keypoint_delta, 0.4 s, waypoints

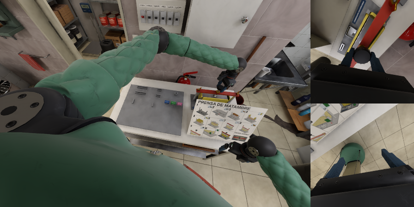R 429 693 93, 0 100 0, 88 0 -48, 110. L 483 649 545, 0 100 0, -17 0 99, 47. Base. Head 29 57. Camera 854, -1 84 54, 100 1 0

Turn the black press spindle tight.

R499500500501500500501499500 L500500501496499514501499484 B500500500
